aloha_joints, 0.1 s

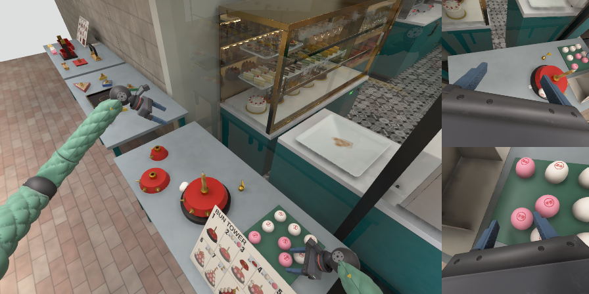R joints 66 62 -88 95 -58 58 -82, 730 -314 63, -9 68 -73, 99 13 0, 70. L joints 46 50 -19 90 -98 75 -27, 913 455 373, 54 -54 -64, -71 -71 0, 110. Torso joints 733. Base. Camera 313 -254 998, 61 39 -69, 53 -85 -1
[0.803, 0.865, -0.334, 1.572, -1.706, 1.315, -0.476, 1.00, 1.143, 1.076, -1.529, 1.662, -1.021, 1.008, -1.439, 0.64, 0.733, 0.000, 0.000, 0.000]

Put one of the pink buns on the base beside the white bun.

[0.804, 0.864, -0.335, 1.571, -1.706, 1.315, -0.477, 1.00, 1.149, 1.077, -1.533, 1.669, -1.034, 0.997, -1.412, 0.64, 0.733, 0.000, 0.000, 0.000]
